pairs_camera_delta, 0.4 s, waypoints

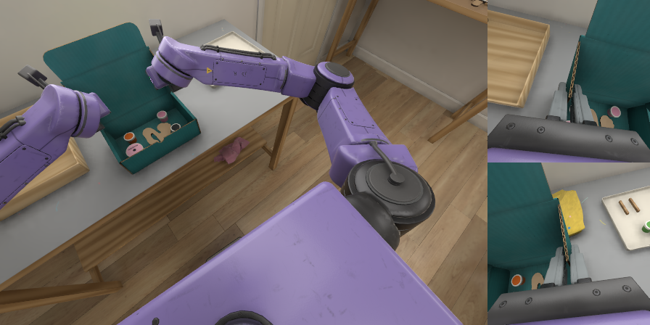R -230 -246 576, -46 -23 86, 79 -54 29, 12. L -398 -125 511, -50 -20 84, 75 -58 31, 12. Base. Camera 553, 0 -47 -88

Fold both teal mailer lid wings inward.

R: position x=+0 y=+1 z=-1 rotation rx=+0.0 ry=+0.1 rz=+0.0 grip=-5 | L: position x=+2 y=-1 z=+0 rotation rx=-0.1 ry=+0.5 rz=+0.8 grip=-5 | base forward=+0 left=+0 turn_left=+0.0
